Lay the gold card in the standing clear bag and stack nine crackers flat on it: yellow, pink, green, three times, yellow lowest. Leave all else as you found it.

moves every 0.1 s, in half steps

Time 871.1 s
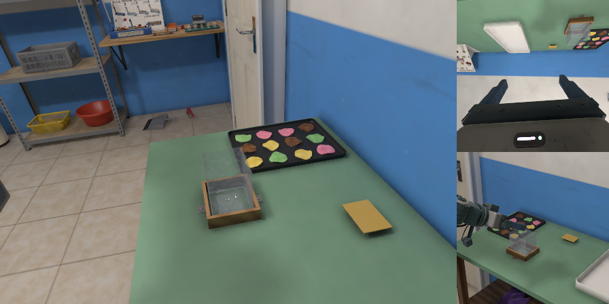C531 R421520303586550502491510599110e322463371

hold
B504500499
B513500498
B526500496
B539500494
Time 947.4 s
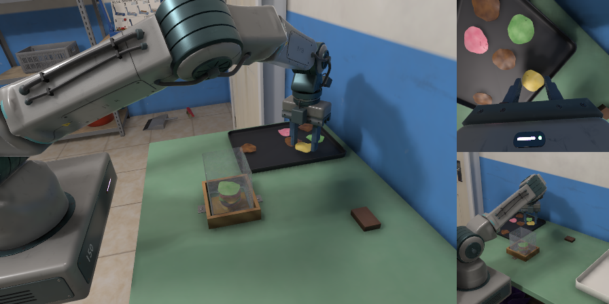C531 R539603416500600500577500436048e487516351

R466412469500506500500e473432460
R453418459500508500500e465424449
R439432447500508500500e457424439
R431446441500508502500e451426435
R423460435500508502500e447432435
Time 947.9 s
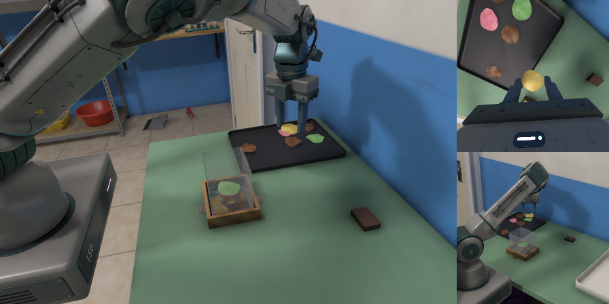C531 R528585407501600500573500432048e477498337

R421470433500508502500e441434435
R417480431500506502500e437440439
R417486431500506502500e433444443
R417494429500506502500e431448447
R417496429500506500500e429452451
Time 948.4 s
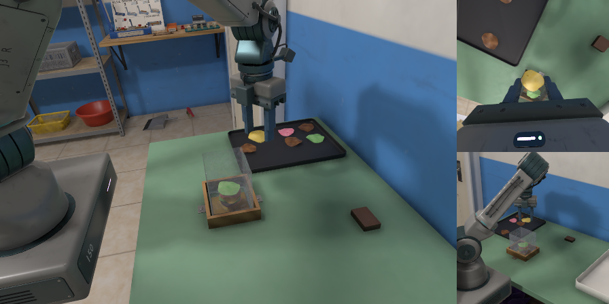C531 R506579388500600500568500427048e460482322

R421498433500506500500e429456457
R429500439500506502500e433464465
R447502453e448474475
R464502469500502502500e466484485
R482500486e484492494
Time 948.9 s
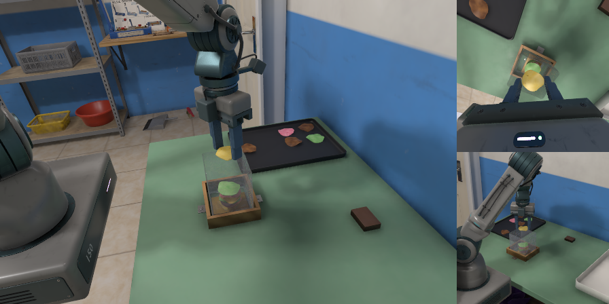C531 R490578374500600500565500424048e445473314

Re496498498
hold
hold
R500522500
R498544500
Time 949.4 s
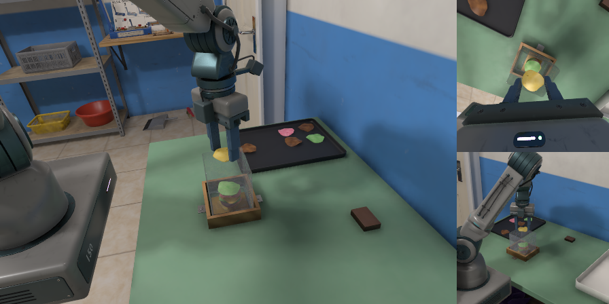C531 R489580373500600500565500424048e445473314

R500564502
R500568500e542528509
R500562500e540528507
R500546500e530522506
R500532500e520514506
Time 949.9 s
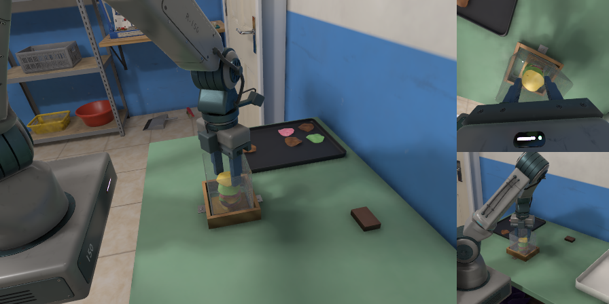C531 R489595374500600500565501424048e455479316

R500524500e514510504
Re508506504
R500504500
hold
hold
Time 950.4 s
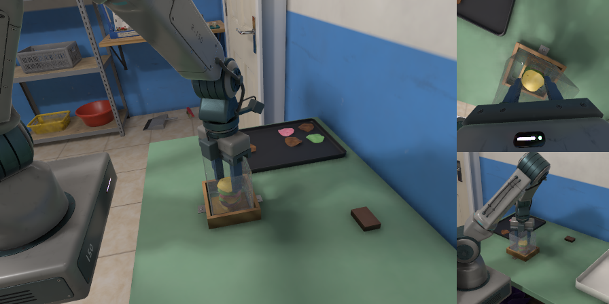C531 R489598374500600500565500424048e457481316

R500500500500500500509
hold
hold
hold
R500486500
